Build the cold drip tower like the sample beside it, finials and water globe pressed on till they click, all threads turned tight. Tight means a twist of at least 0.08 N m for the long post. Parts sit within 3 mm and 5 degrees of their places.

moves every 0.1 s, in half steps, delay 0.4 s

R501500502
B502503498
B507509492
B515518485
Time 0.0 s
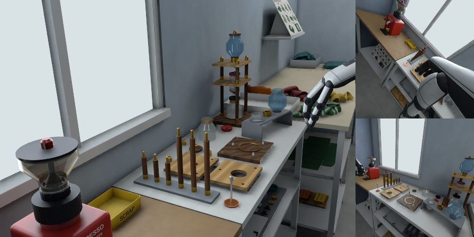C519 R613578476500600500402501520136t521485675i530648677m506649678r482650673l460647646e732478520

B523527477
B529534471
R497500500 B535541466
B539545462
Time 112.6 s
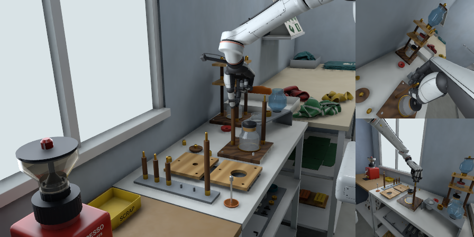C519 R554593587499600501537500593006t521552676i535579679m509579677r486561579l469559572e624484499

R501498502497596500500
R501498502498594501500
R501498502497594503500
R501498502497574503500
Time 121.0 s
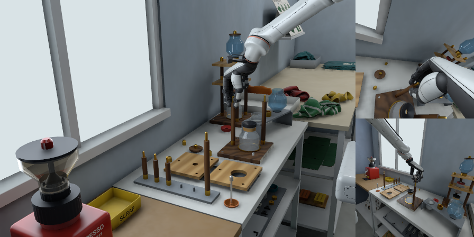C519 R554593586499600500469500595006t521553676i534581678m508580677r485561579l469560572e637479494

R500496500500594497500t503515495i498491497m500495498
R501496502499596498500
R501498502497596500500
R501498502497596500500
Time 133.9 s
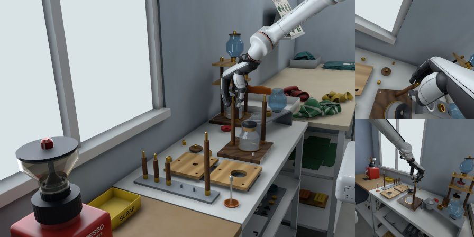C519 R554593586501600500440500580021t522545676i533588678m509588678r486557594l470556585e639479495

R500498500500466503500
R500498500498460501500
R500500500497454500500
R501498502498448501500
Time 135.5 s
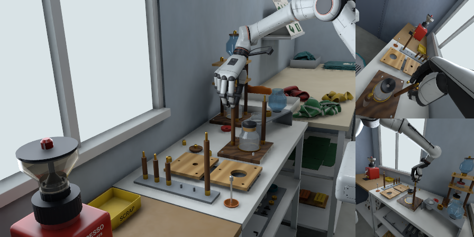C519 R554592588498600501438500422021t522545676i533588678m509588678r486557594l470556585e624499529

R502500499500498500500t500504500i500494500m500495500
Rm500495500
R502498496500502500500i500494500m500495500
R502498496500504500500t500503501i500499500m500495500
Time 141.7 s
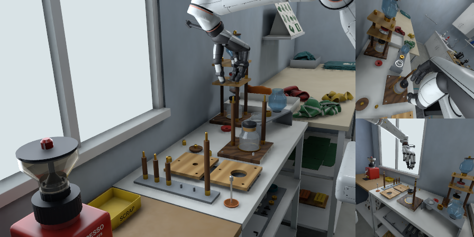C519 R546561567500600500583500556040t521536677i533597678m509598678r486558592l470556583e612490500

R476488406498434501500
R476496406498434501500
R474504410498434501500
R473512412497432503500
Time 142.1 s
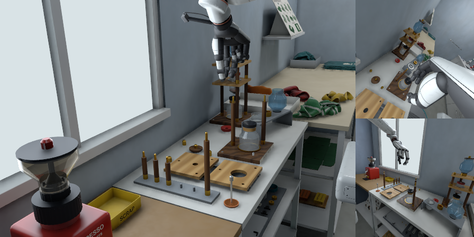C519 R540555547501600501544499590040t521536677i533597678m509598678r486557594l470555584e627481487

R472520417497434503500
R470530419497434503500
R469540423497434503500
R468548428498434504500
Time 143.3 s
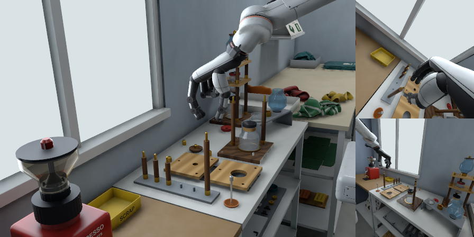C519 R520576494501600502412500548040t521536677i533597678m509598678r486557594l469555584e649476479

hold
hold
R500512503t500505500i500496500m500495500
R499528506
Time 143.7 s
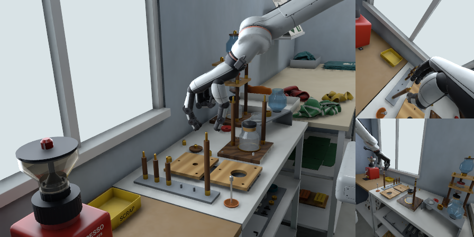C519 R519581491500600501408500539040t521536677i533597678m509598678r486557594l469555584e647477479

R501534504t500505500i500496500m500495500
R503532503t500504500i500496500m500495500
R503530503t500504500i500496500m500495500
R501528502t500504500i500495500m500495500
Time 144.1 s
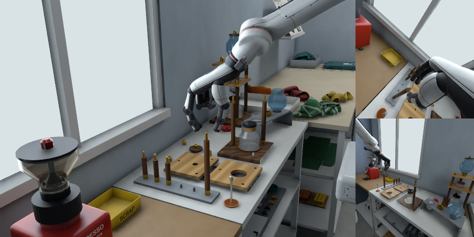C519 R519583491500600500408500539036t521538677i533595678m509595678r486557594l469555584e646477479

R503526500t500504500i500495500m500495500
R503522500t500504500i500495500m500495500
R501510502t500504500i500495500m500495500
Rt500504500i500495500m500495500
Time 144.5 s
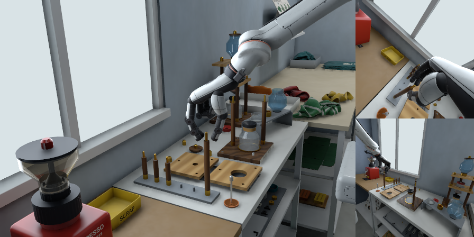C519 R519590492500600500408500539024t521543677i533590678m509589678r486557594l469555584e643477479

R503498500t500504500i500495500m500495500
Rt500505500i500495500m500494500
Rt500502499i500499499m500499499
Rt500508498i499497499m499497498r500500498l501500499
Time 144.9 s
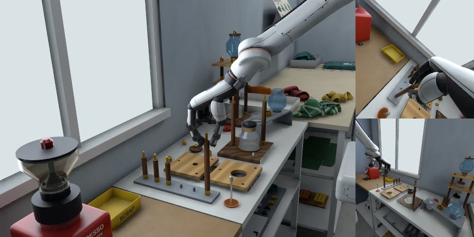C519 R518594492500600500408500539013t522548677i533584678m509583678r486557594l469555584e640477479

Rt501515495i499495498m499494496r500500496l501501496
Rt501518494i498492497m499492496r500500496
R503498503r500500496l501501496
R501498504i498491497m500491496r500500496l501501497
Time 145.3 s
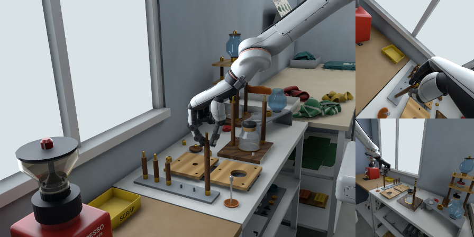C519 R519594492500600500408500539010t522549677i534581678m509580678r486557594l469555584e640477479

Rr500500496l501501497
Rr500501496l500501497
Rr500501496l500501497
hold
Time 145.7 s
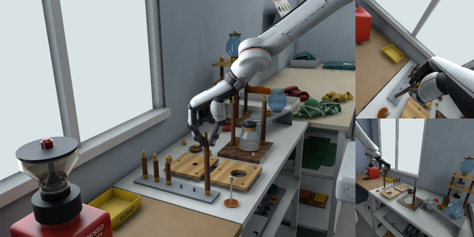C519 R519594492500600500408500539007t522552676i533581678m509580678r486557589l470556580e640477479

R504486502r500501496l500501497
R504462502
R504440505500496500500
R508426509500488500500r499502498l500501499
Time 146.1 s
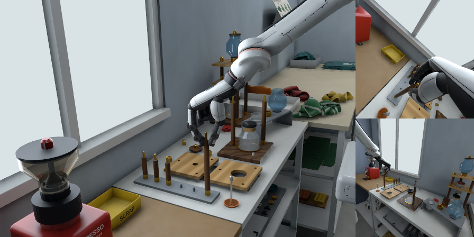C519 R518594492500600500408500539007t522552676i533581678m509580678r486558585l470558576e640477479

R510418515500480500500
R512410518500476500500
R513406520499472498500
R513404523499470498500
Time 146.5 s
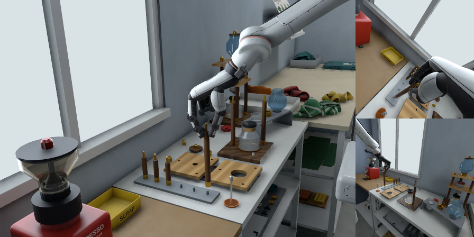C519 R519585493500600500407500537007t522552676i533581678m509580678r486559581l469559573e644477479

R518404529499468498500
R529414539499466498500
R537430550500462500500
R546456558499462498500
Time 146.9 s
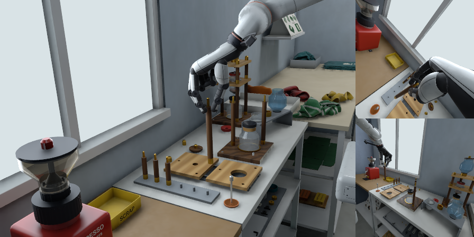C519 R521566497500600500402500518007t522552676i533581678m509580678r486560580l469560573e653476479

R555478566499462498500
R562500574499464498500
R568516578500462497500
R568528578499464496500
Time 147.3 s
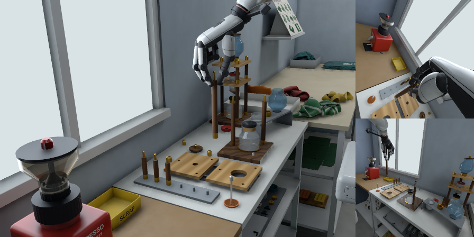C519 R527549505499600501400499491007t522552676i533581678m509579678r486560580l469560573e657476477

R570536580499464496500
R568546581499462496500
R566554578499462496500
R559560573501462494500
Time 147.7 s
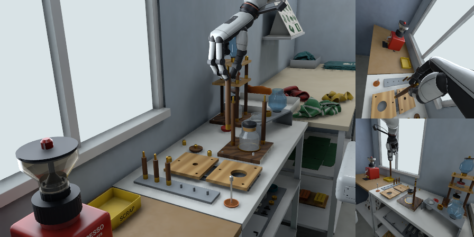C519 R541549521498600501407499463007t522552676i533581678m509579678r486560580l469560573e655476478

R555568571501462494500
R550574565499462496500
R549582564499462496500
R545582562502462496500
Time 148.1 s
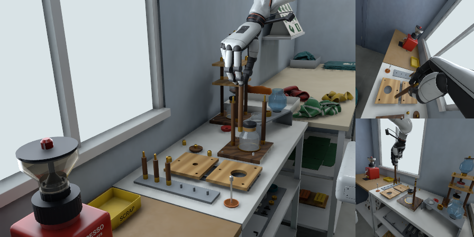C519 R554559538498600500422498438007t522552676i533581678m509579678r486560580l469560573e647477485

R537574550502466496500
R524560530499476496500
R513542513500486497500
R504518502
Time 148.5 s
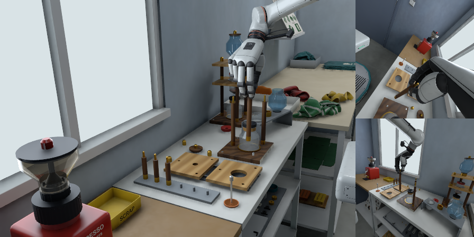C519 R565575553498600500443499418007t522552676i533581678m509579678r486560580l469560573e638481500

hold
hold
hold
hold
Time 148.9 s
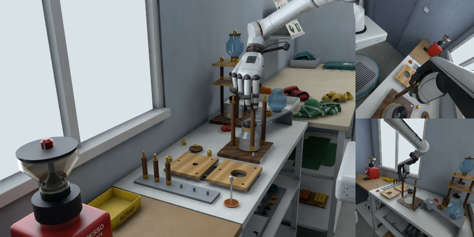C519 R569587559499600499456499410007t522552676i533581678m509579678r486560580l469560573e632485511

hold
R503498497
R502498496
hold
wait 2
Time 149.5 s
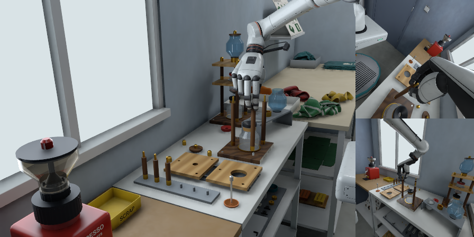C519 R569587559500600500456500410007t522552676i533581678m509579678r486560580l469560573e632485511

R505502496
R506504495
R506504498
R504504499
R502504499
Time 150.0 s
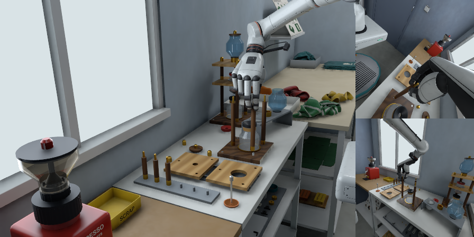C519 R569587558500600500456500410007t522552676i533581678m509579678r486560580l469560573e632485511

hold
hold
hold
R502496499
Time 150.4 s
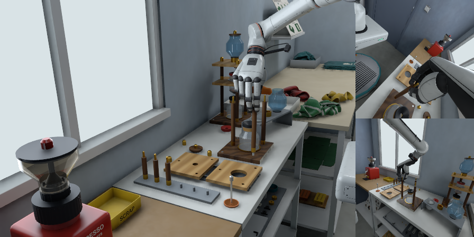C519 R570588558500600500456500410007t522552676i533581678m509579678r486560580l469560573e632485510

hold
R502500499
R502506499
R502508499
R502508499
R503506503
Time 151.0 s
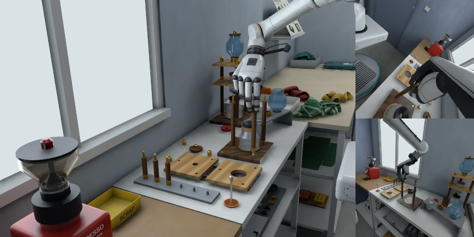C519 R569588558500600500456500410007t522552676i533581678m509579678r486560580l469560573e632485510

R502504506
hold
R501498502
Rt500517495m499493497r500501499
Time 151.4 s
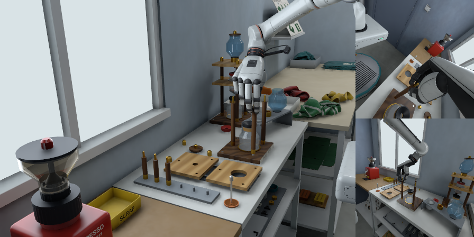C519 R569590558500600500456500410007t522552676i533581678m509579678r486560580l469560573e632485511

hold
hold
R502498499500510500500
R502500499500526500500
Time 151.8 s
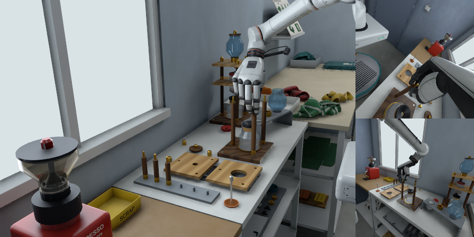C519 R570591559500600500456500410007t522551676i533580678m509579677r486560580l469560573e632486512

R504500499500558500500
R503500497501588502500t500515495m500493497
R503500497501600502500t501516495i498491497m500492497
R505500496503602500500
R503500497504594502500
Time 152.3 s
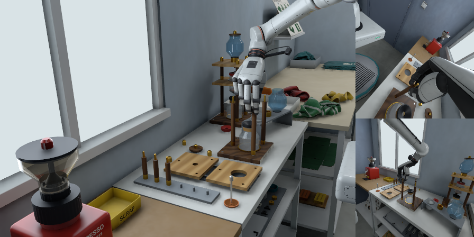C519 R570591559500600500448500415007t521552677i533580678m509579678r486561579l469560572e633485511

R503500497504586502500
R503500497504572502500
R502500496504562502500
R502502496503554500500
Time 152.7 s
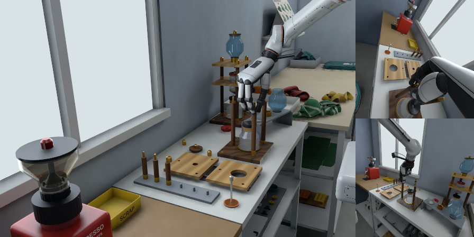C519 R570591559501600499405501470007t521552677i533580678m509579678r486561579l469560572e644479495

R503502497503548500500
R503502497502540499500
R500502497502534499500
R502502499502530499500
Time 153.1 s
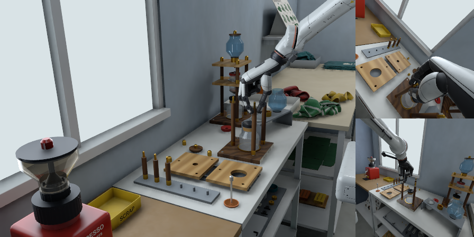C519 R570591559500600499404500527007t521552677i533580678m509579678r486561579l469560572e653476480

R503502497502530499500
R502502499502528499500
R502502499502526499500
R502502499500526500500
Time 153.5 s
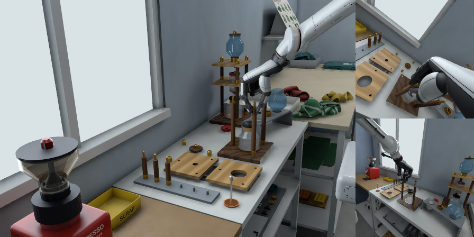C519 R570591559500600499418500557006t521552677i533580678m509579678r486561579l469560572e657477474

R502502499500526500500
R502502499500528497500
R502502499500532497500
R502502499499538498500
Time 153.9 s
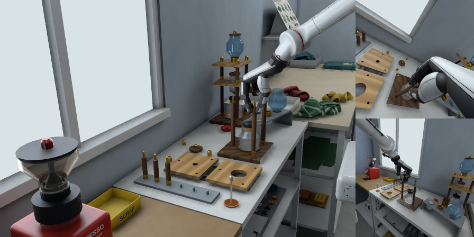C519 R570591559500600500432500573006t521552676i533580678m509580678r486561579l469560572e659477473

R502502499500548500500
R502502499502558499500
R502502499500568497500
R500502500499580498500
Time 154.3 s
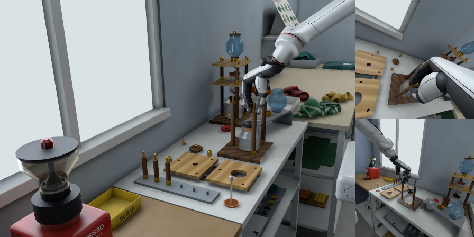C519 R570591558500600500450500586006t521552676i533580678m509580678r486561579l469560572e660477473

R500502500499594498500
R500500500499600498500
R498500501497600497500
R498502501497600497500
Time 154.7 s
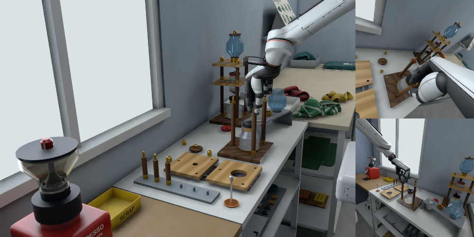C519 R570591558499600500490500600006t521552676i533580678m509580678r486561579l469560572e655476478

R500502500496604498500
R500500500497602500500
R498502501497604500500
R501502502497602500500
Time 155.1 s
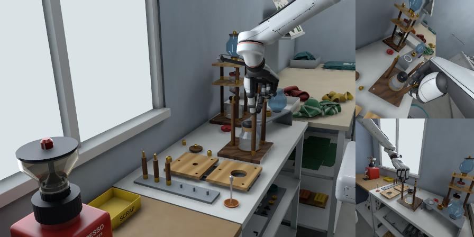C519 R570591559499600501560500580007t521551677i533580678m509579678r486561579l469560572e636479487

R501500502496602501500
R501500502497600503500
R501500502497604503500
R501500502497604503500
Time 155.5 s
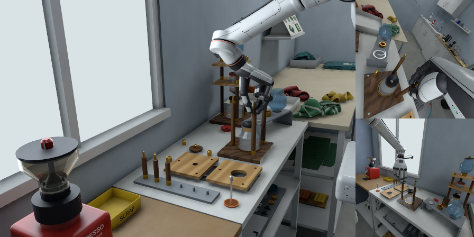C519 R569591559500600502599500514007t521552677i533580678m509579678r486561579l469560572e619486499

R504500502498602504500
R504500502498600504500
R503500500498588504500
R503500500498548504500
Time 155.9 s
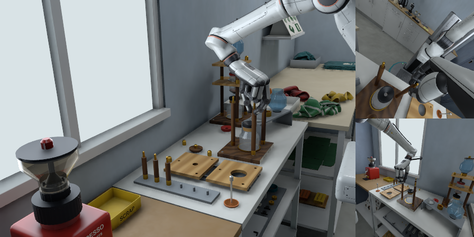C519 R569591559501600502586500448007t521552677i533580678m509579678r486561579l469560572e614493511

hold
hold
R503502500500502503500t502514495i499492497m499493497
Rt501506498i499497499m500497499
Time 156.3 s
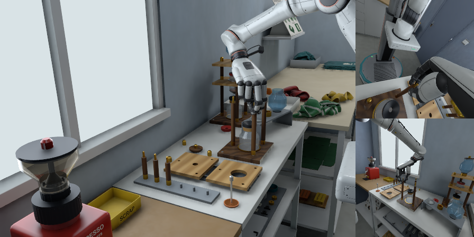C519 R569591559502600500519500402007t521552677i533580678m509579678r486561579l469560572e620492517

Rt500499500i500501500m500501500
R503502500501496502500t500499500
R501502502500488500500t500498500i500502500m500502500
R500500500500476500500t500498500i500502500m500502500
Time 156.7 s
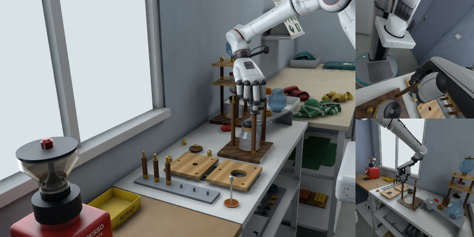C519 R569591559500600500513500401006t521552677i534580678m509579678r486561579l469560572e622492517

R502500499500446500500t500496500i500505500m500505500r500500501l500500501
R500500497502414499500t500496500i500507500m500508500r500496504l500500504
R497498497502400499500i500505500m500507499r500497509l501497507
R498498494502398499500i500502500m500503500r500499506l502495506
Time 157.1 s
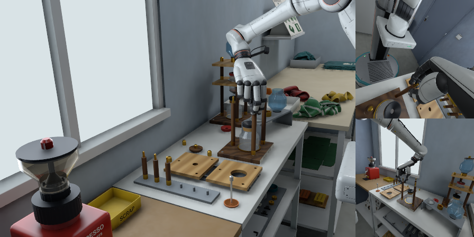C519 R570592559500600500516500401011t521549677i534582678m509581678r486561579l469560572e621492517

R501498494500398497500m500499500r500500504l501497506
R500498497502398496500r500500503l501498504
R500498497503398497500l500501504
R502498496502398499500r500500503l501500502
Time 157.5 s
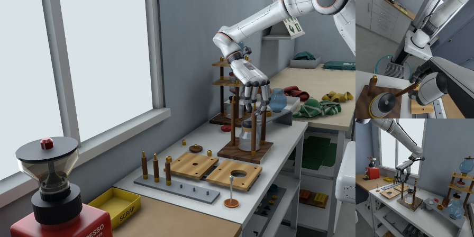C519 R569592559499600500567501426022t521545677i534589678m509589678r486557584l469559576e615493514

R502498496502398499500r500500503l500500502
R502498496502396499500r500500503
R502496496502400499500
R503496497502398499500
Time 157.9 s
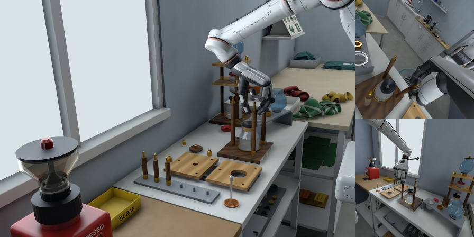C519 R569592559499600500600501494022t521545677i534589678m509588678r486558590l470555583e616488503

R505496496501398502500r500500501
R505498496501400502500
R506498498501400502500
R503498497501404502500
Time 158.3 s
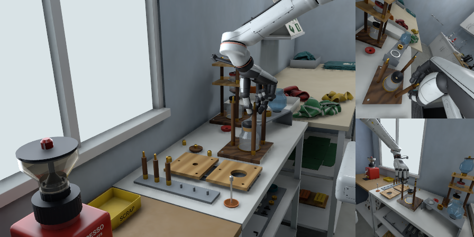C519 R570592559500600499575500566022t521545677i534589678m509588678r486557593l469555585e630481491

R503496497501418504500
R503496497501436504500
R503496500500448503500
R501498502500458503500
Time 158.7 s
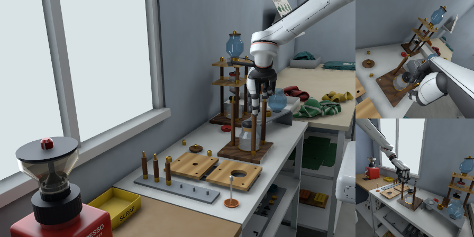C519 R570592558501600499517501599022t521545677i534589678m509588678r486557594l469555585e650476481

R501498502500466503500
R501498502501470502500
R501498502501474502500
R501498502500476503500
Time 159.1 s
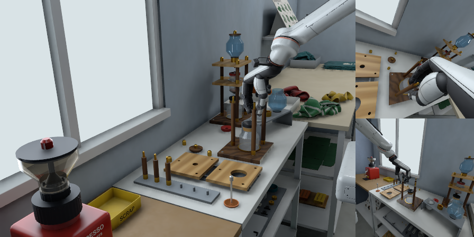C519 R570592558501600499460501592022t521545677i534589678m509588678r486557594l469555585e659477474

R501498502500476503500
R501498502498474501500
R501498502500472500500
R501500502500470500500
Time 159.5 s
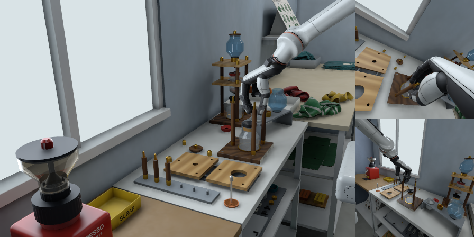C519 R570592558501600500435501576022t521545677i534589678m509588678r486557594l469555585e659477473

R502500499498468501500
R500500500498462501500
R501498502500456500500
R501498502500450500500
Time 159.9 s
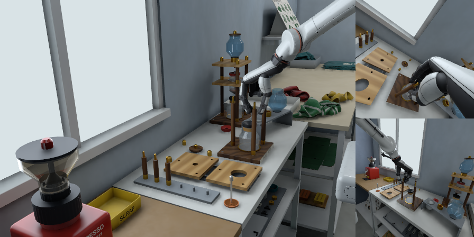C519 R570592559500600500421500562022t521545677i534589678m509588678r486557594l469555585e658477474

R501498502498442501500
R501500502497432500500
R501502502499420498500
R500502503499410498500
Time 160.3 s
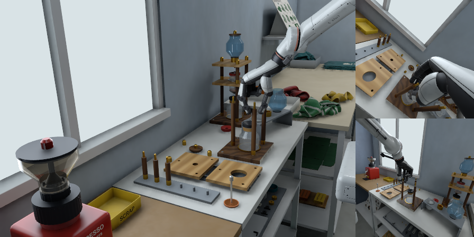C519 R570592559500600500407500537022t521545677i534589678m509588678r486557594l469555585e654476478

R501502502499404498500
R501500502496424498500
R501502502496464498500
hold
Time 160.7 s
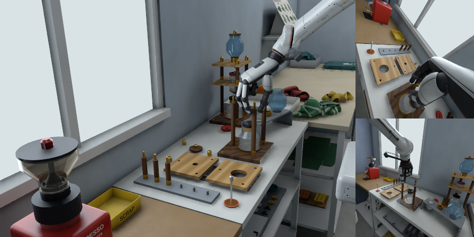C519 R570591559500600501401500485022t521545677i534589678m509588678r486557594l469555585e647477490

R503500497
R503498497
hold
Rt501503500i500497500m500497500
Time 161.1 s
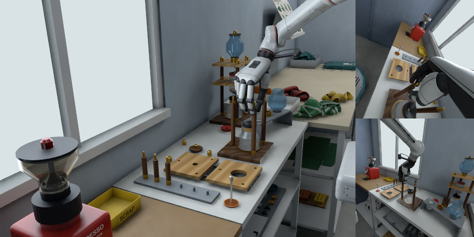C519 R569591559499600501422500438022t521545677i534589678m509588678r486557594l469555585e639481504

R502500499500498500500t501505500i500495500m500495500
R503502500i500495500m500495500
Rt500504500i500495500m500495500
R502500499500502500500t500504500i500495500m500495500
Rt500504500i500499500m500495500
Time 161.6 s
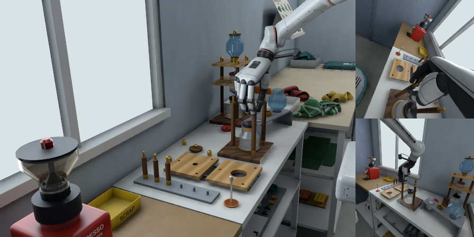C519 R570591559500600500422500438021t521545677i534588678m509588678r486557594l469555585e639481504

R503498497500504500500t500503499i499498499m500498499
R503500497500510500500t501509497i499495498m500496498r500500497l501501497
R502500499500522500500t501512496i499493498m500495497r500500496l501501496
R502498499500554500500t502513496i499493498m499494497r500500496l502501496
